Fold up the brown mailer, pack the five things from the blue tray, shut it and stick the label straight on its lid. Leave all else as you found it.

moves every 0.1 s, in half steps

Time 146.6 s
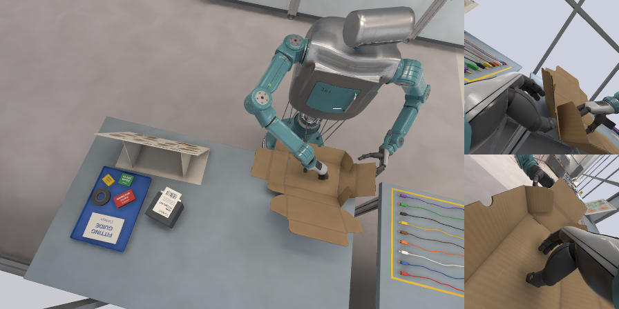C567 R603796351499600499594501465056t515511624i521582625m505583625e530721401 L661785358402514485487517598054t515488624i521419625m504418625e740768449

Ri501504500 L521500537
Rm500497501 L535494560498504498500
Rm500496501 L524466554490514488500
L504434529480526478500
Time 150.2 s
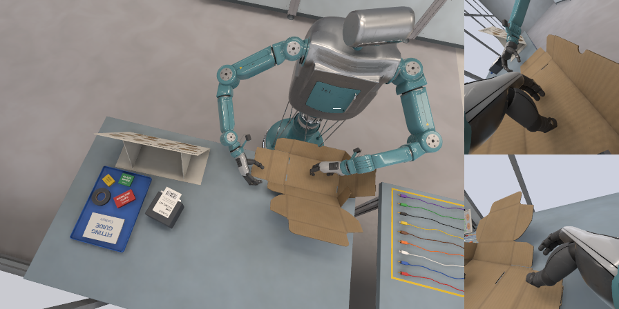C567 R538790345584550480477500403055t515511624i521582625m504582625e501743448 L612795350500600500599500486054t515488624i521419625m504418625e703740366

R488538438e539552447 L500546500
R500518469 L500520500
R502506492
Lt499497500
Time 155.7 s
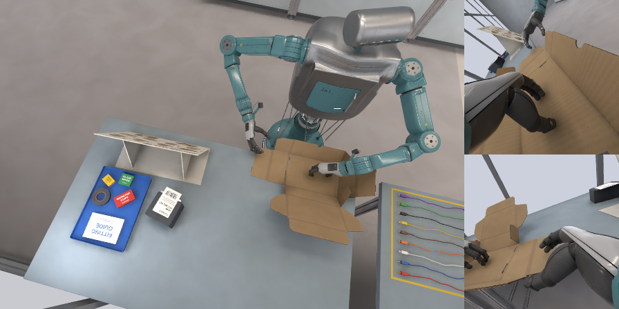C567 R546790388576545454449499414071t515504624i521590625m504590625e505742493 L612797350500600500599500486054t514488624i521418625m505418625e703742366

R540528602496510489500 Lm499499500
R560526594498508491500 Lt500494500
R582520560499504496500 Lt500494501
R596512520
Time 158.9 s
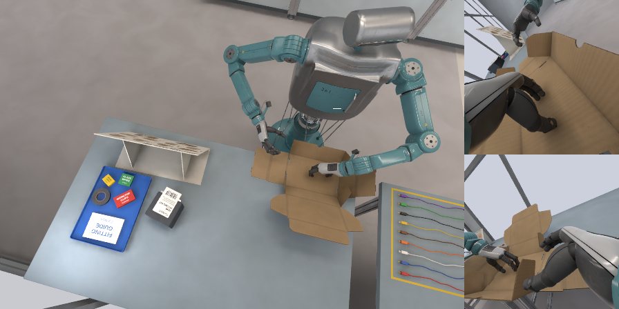C567 R561775379588533464463496407077t515501624i521593625m504593625e510754489 L612797350500600499599500486054t515488624i521418625m504419625e702742366

R481474402499488475500
R486476381498486471500
R487476375498486469500 Lt503497501
R504484389499488475500 Li499499500
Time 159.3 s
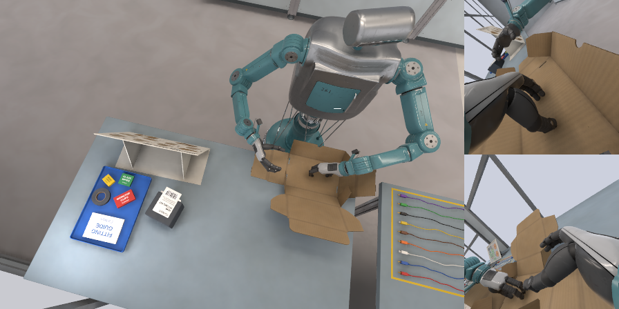C567 R559769355596512474474501404077t515501624i521593625m504593625e517770466 L612797350500600499599500486054t515488624i521418625m504419625e702742366

R531496408501492484500
R555510432502496490500
R567518450
R553524468509502498500
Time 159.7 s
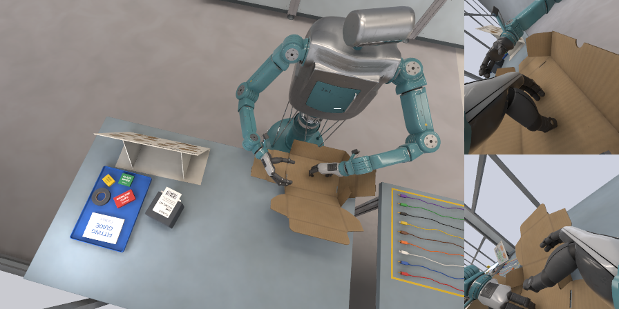C567 R571770342597506478478503403077t515501624i521593625m504593625e525775449 L612796350500600499599499486054t515488625i521418625m504418625e702742366

R524526484519504496500 Lt502498500
R503526496526502495500
R499520504521500496500
R503514513
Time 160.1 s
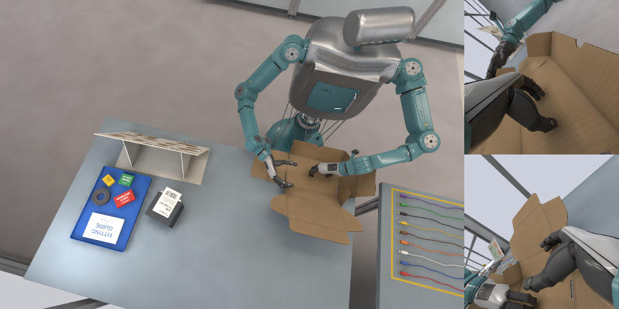C567 R572774342597506478477518404078t515501624i521593625m504594625e524773448 L612797350500600499599500486054t515488624i521418625m504419625e702742366

R507506526500500500500 Lm501499500
R509504537
R510506541e482494539 Li500500501
R510508541506500499500m498498500e478490538
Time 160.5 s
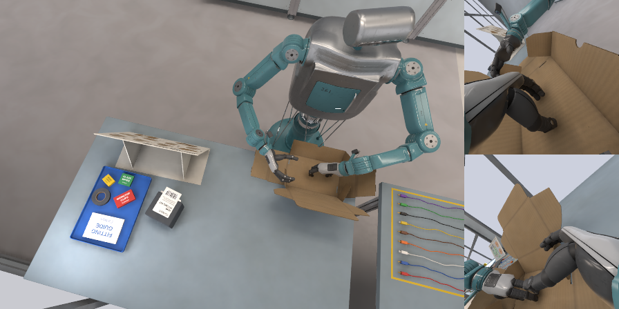C567 R574774349597507477477516404078t515501624i521593625m506594625e521773454 L612797350500600499599500486055t515488624i521418625m505418625e702742366

R510512541513500497500e479486534
R510516539519500496500 Lm499500500
R508520532524500495500
R506520522522498494500m496501500 Li500499500
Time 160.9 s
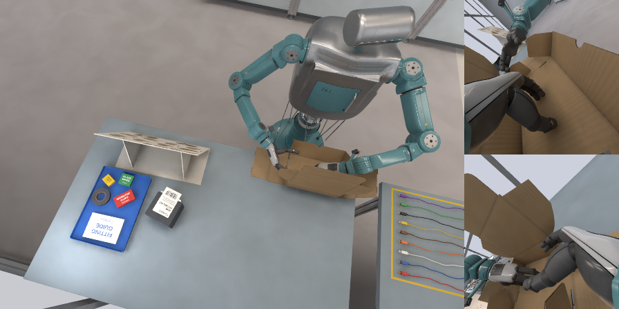C567 R576775357597507478476527407075t515500624i521593625m507589625e516769460 L612796350499600499599500486055t515488624i521418626m504418625e703742366

Rm496504500
R502516502509498498500
Rm494505500
Rm493506500 Li500499499
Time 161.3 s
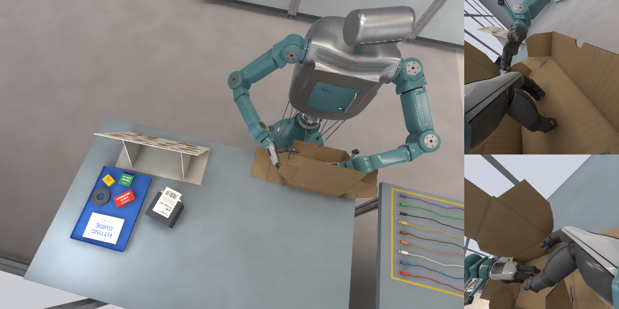C567 R576775358597507478477529407076t515500624i521593625m508591626e515768461 L612796350500600499599500486055t515488624i521418626m504418625e702742366

R500516500m492506499 Lt502499501
L502494500
L502452500
Rm492506499 L499404504t501500500i500501500
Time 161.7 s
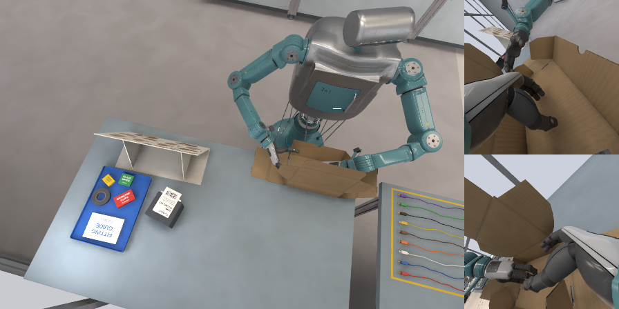C567 R576774358597507478477528407076t515500624i521593625m507591625e515768461 L612790350500600500599500486054t517487625i521417625m504418625e703740366

Rm492507499 L497378516t499501499
Rm491507499 L490400547500502500500
Rm491507499 L479442592502504500500e496468491
Rm490507499 L475478601502508500500t499501500e479534504
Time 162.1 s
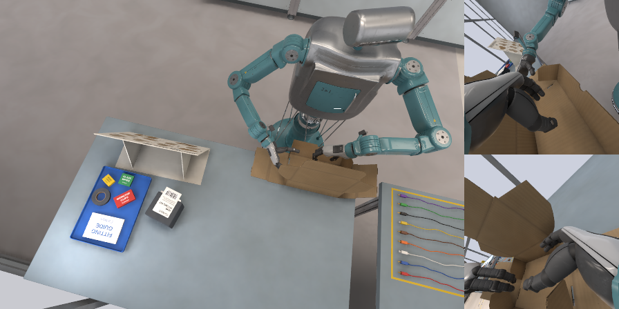C567 R576774358597507478477528407077t515500624i521593625m505592625e515768461 L609772364500600499599500484055t516488624i521418625m504418625e704731363

Rm490508499 L484494570e464608525
L492500541e457626540
L493502533e453604541
L491502535e451582541
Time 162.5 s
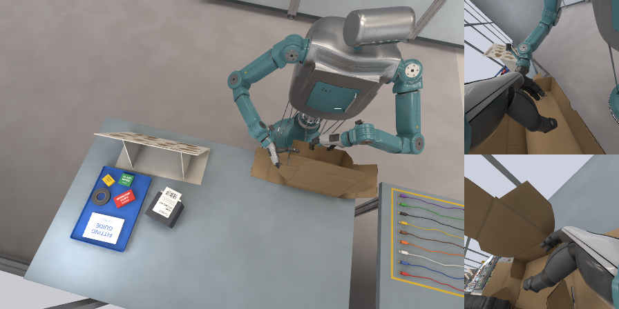C567 R576774358597507478477528407077t515500624i521593625m504592625e515768461 L607772375499600500598500482055t515489624i521418625m504418625e696752370

L491502535e451568539
Rm491508499 L490502537e451558541
L485508562500502498500e437570561
L478516589500504498500e422580584
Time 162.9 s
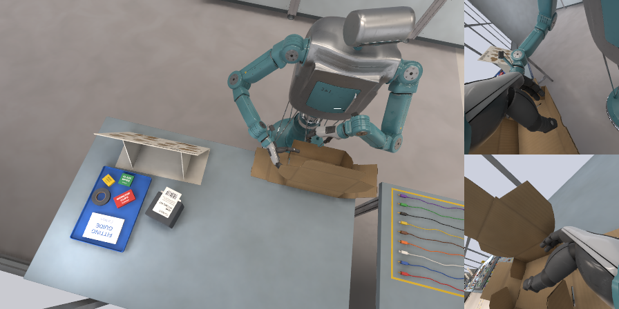C567 R576774358597507478477528407077t515500624i521593625m504593625e515767461 L605773386500600500598500481055t515489624i521418625m504418625e685767380

L481544572500504500500e457570581
L489574526e509548557
L495570487
L492544468
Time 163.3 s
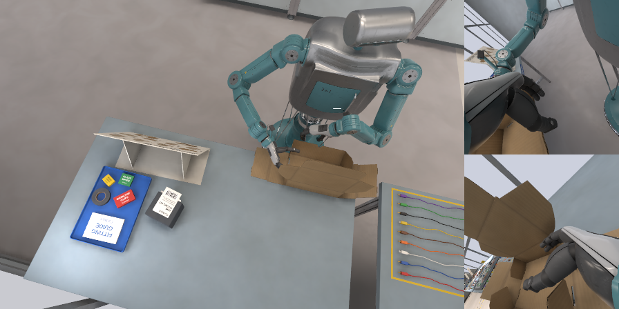C567 R576774358597507478477528407078t515500624i521593625m504593626e515768461 L603785391500600500598500480055t515489624i521418625m504418625e682778393

L486516456
L486498450
L487498444
L486502446
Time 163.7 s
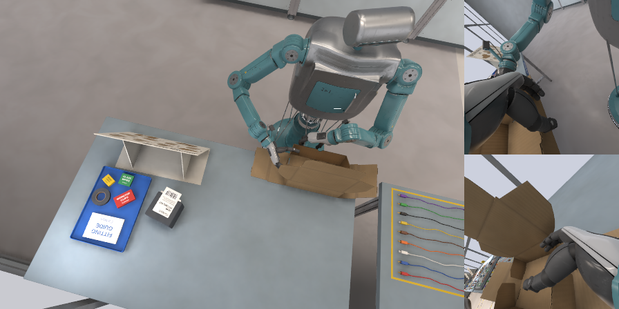C567 R576774358597507478477527407078t515500624i521593625m504594626e515768461 L600785381500600500598500479055t515489624i521418625m504418625e681776389

R500524500502500498500 L491504463
R500528500492500500500 L495504483
R500530502483498503500
R500532500479498504500 Lm499501501
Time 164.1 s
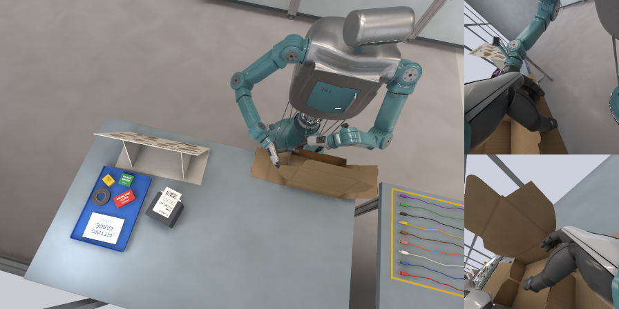C567 R576776358597508477476514404078t515500624i521593625m503594626e518771463 L599785378500600500598500479055t515489624i521418625m504418625e680774388

R500530500479500504500
R500530502479500504500m492506499
R498528502479500504500m493504499
R498526500481500502500m493503499
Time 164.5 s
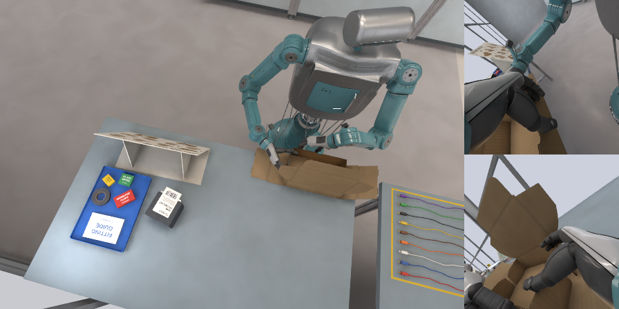C567 R576778359597508475476495403079t515500624i521593625m502597625e529780465 L599785378500600500598500480055t515489624i521418625m504419626e680774388

R498520498489500502500m494501499
Rt499502500i500498500m499500500 Lm500500499
Rt498507501i500496501m502498501
Ri500496501m503497501 Lm500499499
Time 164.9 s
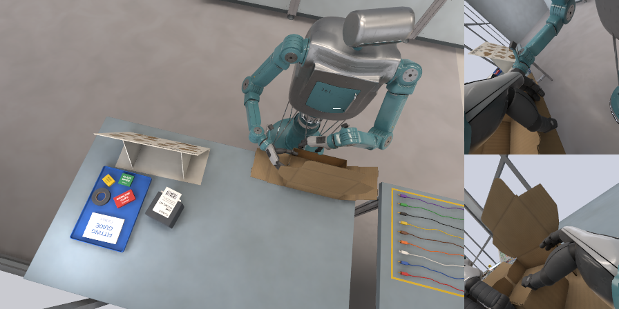C567 R576779358597507475476489404075t519504625i521591626m504598625e533782465 L599785378500600500598500480055t515489624i521418625m504419625e680774388

Rt496504500 Lm500499500
R500510500i500499500 L500500500
hold
Rm499498500
Rt496498500i500502500 L502500500
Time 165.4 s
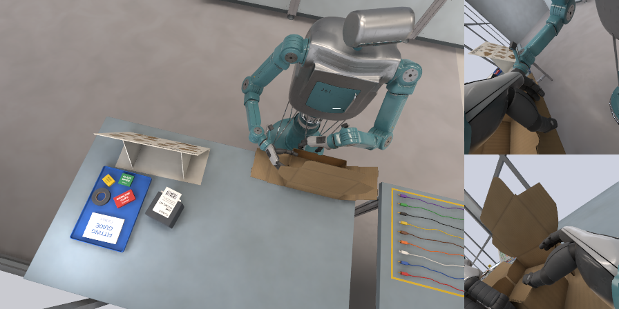C567 R576780358597507475476490403071t519507625i521589626m506596625e533782465 L599785378500600500598500480055t515489624i521418625m504418625e680774388

Rt496497500 L519498516505492507500
Rt496496500i500502500m498499500 L540496533511484515500
Ri500502499 L560498525520474522500
Rt496500500i500500499m498499500 L568504506525466530500
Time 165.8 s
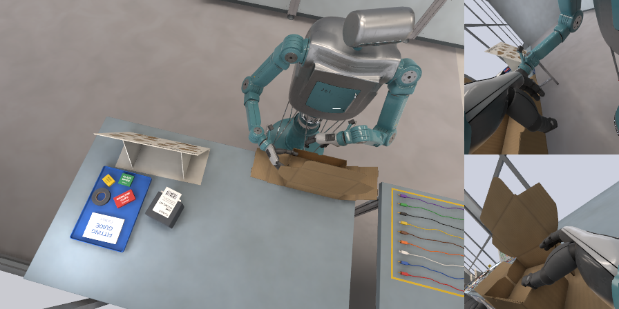C567 R576780358597507475476490403075t519504625i521591626m506596625e533782465 L608784383486599509599514495055t515489624i521418625m504418625e689780395

Rt496504500i500497500m498497500 L571508494526462532500
Rt496505500 L573510494528462532500
Rt496503499m498498500 L573510494528464534500
Rt496499499i500501500m498499500 L571510494526464534500
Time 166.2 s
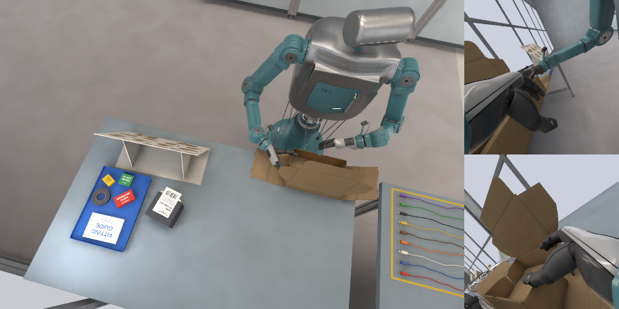C567 R576780358597507475476490403069t520507625i521588626m506595625e533782465 L622785383458589520590536526055t515489624i521418625m504418625e709785416

Rt496497500i500502500 L570512496526462532500
Rt496496500i500503500m498498500 L572512496526462532500
L572512496526462532500
Rt496497499m498499500 L570514496528462532500
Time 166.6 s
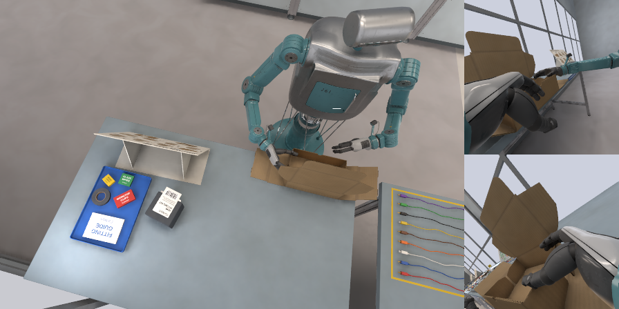C567 R576780358597507475476490403074t519504625i521591626m506595625e533782465 L636787382433572520568547556055t515489624i521418625m504418625e721783440

L567516493528462534500
L566516489526462534500
Ri500501500 L566518485526462532500
L565520483526464532500
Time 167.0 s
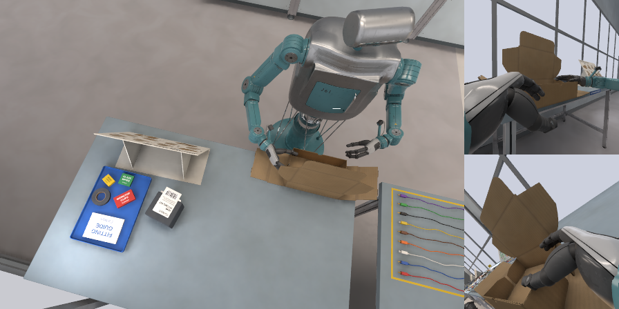C567 R576779358597507475476490403075t520503625i521592626m506595625e533782465 L650789379414549510537547580055t515489624i521418625m504418625e719779460

Rt495498500 L561522482526464534500
L559522479526462534500e475490544
L559520479526462534500e493486533
L558520477526464532500e503486525
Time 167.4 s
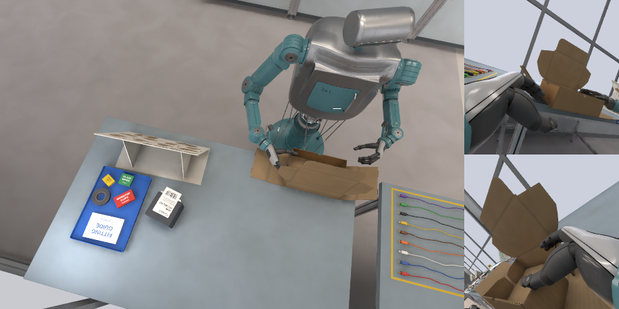C567 R576780358597507475476490403076t520502625i521592626m506595625e533782465 L663792375404526492502535594055t515489624i521418625m504418625e715777469

Rt496500500 L546518463525468530500e505496505
Rt496501500i500499500 L530514445520472524500e498510481
Rt496502500m499498500 L509506426508486512500e500524451
L490496418494500499500
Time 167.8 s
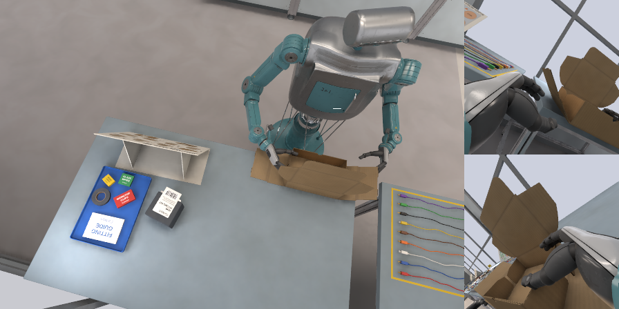C567 R576780358597507475476490403074t520504625i521591626m506595625e533782465 L668794361403514480484525596055t515489624i521418625m504418625e715779465

L488480436478512489500
Rt495500500 L497468465463522480500
Rt495499500 L504462480458526477500
Rt495498500i500501500m498499501 L505462485456528477500
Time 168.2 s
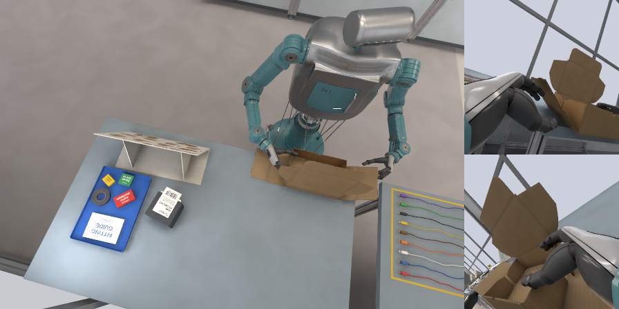C567 R576780358597507475476490403074t520504625i521591626m506595625e533782465 L667787354403523490503550587055t515489624i521418625m504418625e719782450

L501460484456528477500
Rt495500500i500499500m498499500 L497460483458530477500
Rt496504500i500497500m498497500 L486462481460532476500e520494422
Rt496509500i500495500m498496500 L472462478464534476500
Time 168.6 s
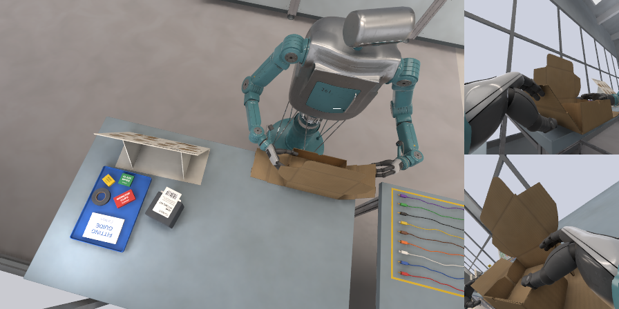C567 R576780358597507475476490403072t520505625i521590626m506595625e533782465 L666780351408539503531570564055t515489624i521419625m504418625e724782436

L462462474464536474500
Rt496502500i500499500m498498500 L460462474464536474500
Rt496498500i500502500 L458466475467536473500
Rt496496500i500503500m498499500 L453468478467536473500
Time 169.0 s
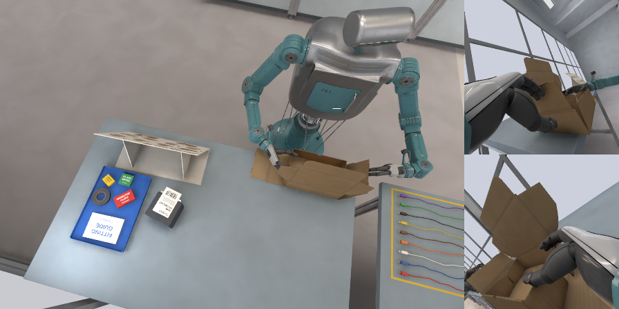C567 R576780358597507475476490403068t519508626i521589626m506594625e533782465 L658773346420558514559574533055t515489624i521419625m504418625e726777415

Rt496496499i500503500 L449470481467536473500i500499501
Rt496496499m498499500 L444472483467534471500
Rt496496499i500502500 L440472484468534469500e465464411
Rm499500500 L440476486468532467500i501499500
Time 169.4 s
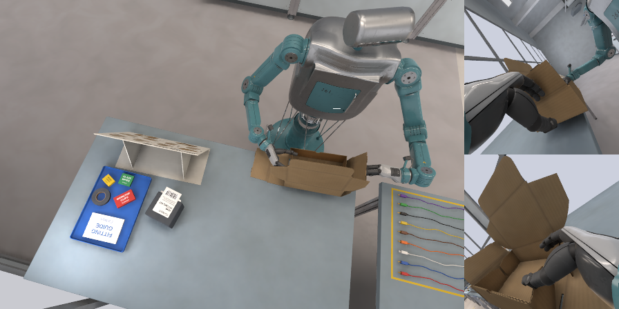C567 R576780358597507475476491403073t520504625i521591626m505594625e533782465 L647768343438577516578563498055t515489624i521418626m504420625e722769395

L432484494470530465500
Rt495498500 L424494501475524462500m500497501
L429522506481514465500
L440556512488506471500i499498500m500499500
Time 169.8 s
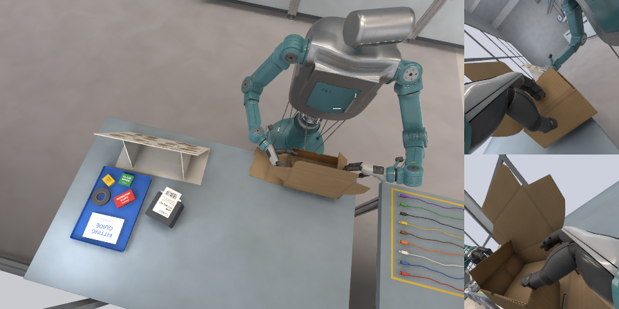C567 R576780358597507475476490403075t520503625i521592626m506594625e533782465 L634770343462592509589539477054t515489624i522421625m504419625e713762381

L459580512495500476500i499496500m500499500
R500510500500500498500t495501500i500499500m498499500 L476588507494498478500
Rt495502500 L487576503492500470500i500498500
L489556502490500459500t500497500i500502500m500502500e475494485
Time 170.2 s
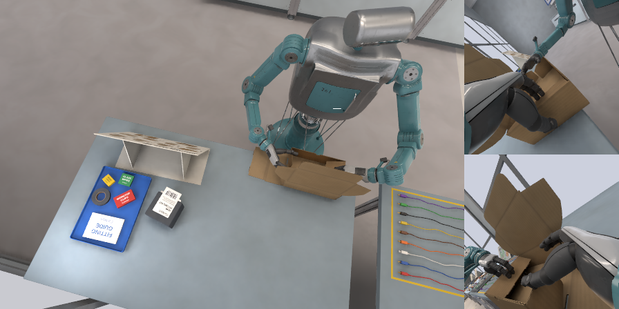C567 R576780359597507475476490403073t520504625i521591626m506594625e533782465 L630786344482598505595519475057t515489624i521417625m504417625e709764381

L495532497491498465500t500495500i501500500m500501500
Rt495499499 L501518494494498478500t500495500
Ri500501499 L507510495497500487500t500496500m500499500
Rt495498499 L505510495498500489500t500496500
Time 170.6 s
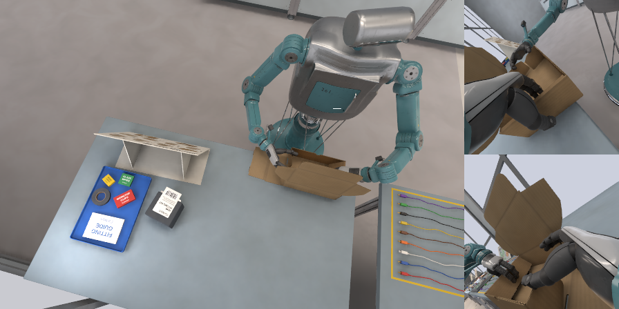C567 R576780358597507475476490403073t520504625i521591625m506594625e533782465 L631790343497600500597503475051t515483624i522417625m504417625e705762378

Ri500501500 L505510495498500491500t500496500
Rm498500500 L505510497
Rt495497500 L505508497t500497500
L505510497t500497500
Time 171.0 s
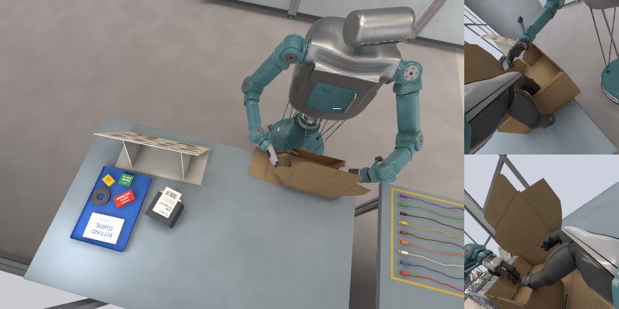C567 R576779358597507475476490403074t520503625i521592626m506594625e533782465 L631791343500600500597500475048t516480624i522417625m504416625e705761378

L507510497t500497500
Ri500501500 L507510497t500497500
L507510497t499497500
L505508497t499497500
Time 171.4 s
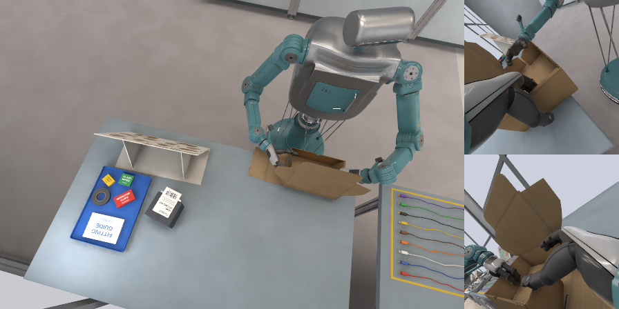C567 R576779358597507475476490403075t520503625i521593626m506594625e533782465 L633793342500600500597500475044t515476624i522417625m504416625e706762379

L504508499t500497500
L502508498t500497500
L502510498t500497500
L500510498t500497500
